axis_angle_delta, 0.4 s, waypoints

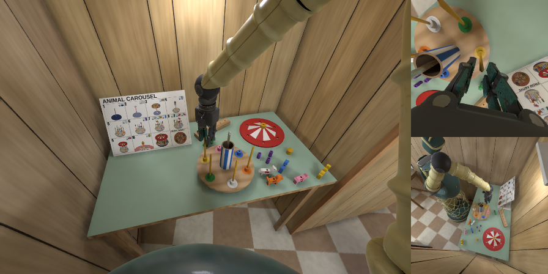R 652 22 193, 0 0 -100, 51 86 1, 26. Base. Head 3 43. Camera 134 4 674, 73 3 -68, 5 -100 0

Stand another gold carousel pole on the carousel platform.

position: 3.3 0.1 5.4; gripper: 2.6
base: 0.0 0.0 0.0
head: 0.1 0.0
